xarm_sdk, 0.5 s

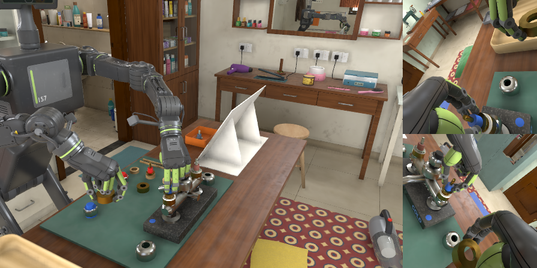R 566 -255 189, 1 1 -100, 86 52 1, 36, tips 14 21 124, 24 73 126, 7 72 125, -10 43 56, -22 42 51. L 648 -95 155, 0 -2 -100, -68 73 -2, 13, tips 14 -33 124, 24 -61 125, 6 -60 125, -10 -43 56, -22 -42 51. Base. Camera 1076 -746 652, -42 82 -40, 88 47 3
right.set_servo_cartesian([566.1, -255.4, 189.1, 179.4, -0.1, 121.2])
right.set_gripper_position(322)
right.move_thumb(14.3, 20.9, 124.2)
right.move_index(24.0, 72.8, 125.6)
right.move_middle(6.6, 71.9, 125.3)
right.move_ring(-10.1, 42.8, 55.7)
right.move_little(-21.9, 42.0, 51.1)
left.set_servo_cartesian([648.2, -95.2, 155.4, -179.1, -0.8, -136.8])
left.set_gripper_position(113)
left.move_thumb(14.5, -32.5, 124.0)
left.move_index(23.9, -60.5, 125.3)
left.move_middle(5.8, -60.0, 125.3)
left.move_ring(-10.4, -42.7, 55.7)
left.move_little(-21.8, -42.1, 50.6)
base.move(0.0, 0.0, 0.0)

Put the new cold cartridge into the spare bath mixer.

right.set_servo_cartesian([566.0, -255.2, 189.5, 179.4, 0.0, 121.2])
right.set_gripper_position(187)
right.move_thumb(16.7, 46.8, 117.2)
right.move_index(22.5, 58.9, 122.5)
right.move_middle(6.2, 59.9, 121.4)
right.move_ring(-10.6, 42.4, 55.9)
right.move_little(-21.6, 42.0, 51.1)
left.set_servo_cartesian([648.1, -95.6, 142.2, -179.1, -0.8, -136.8])
left.set_gripper_position(0)
left.move_thumb(14.9, -40.1, 121.9)
left.move_index(22.9, -55.6, 123.3)
left.move_middle(5.8, -56.6, 124.0)
left.move_ring(-10.6, -43.0, 55.6)
left.move_little(-21.4, -42.1, 50.5)
